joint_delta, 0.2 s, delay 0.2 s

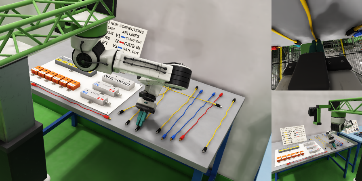R joints 72 86 -127 124 99 -92 46, 527 -166 875, -70 -7 -71, 10 -100 -1, 6. Torso joints 478. Base. Camera -558 -688 1813, 76 39 -53, 50 -86 8

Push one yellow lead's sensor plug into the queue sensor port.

R500501501500501500500523 B500500500
